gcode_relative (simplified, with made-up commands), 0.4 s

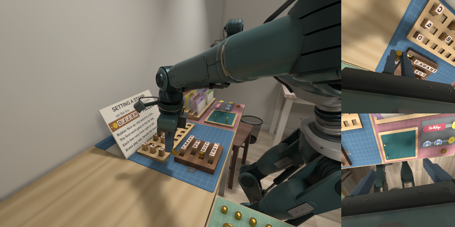R 331 -119 231, 0 0 -100, 0 -100 0, 110. L 446 333 95, 5 -4 -100, 19 -98 5, 14. Base. Camera 281 717 387, 35 -84 -40, -92 -38 -1

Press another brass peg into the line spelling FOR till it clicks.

T2 G91 G1 X-20.0 Y-22.1 Z-0.6 A3.8 B-17.7 C-35.1 S0.0
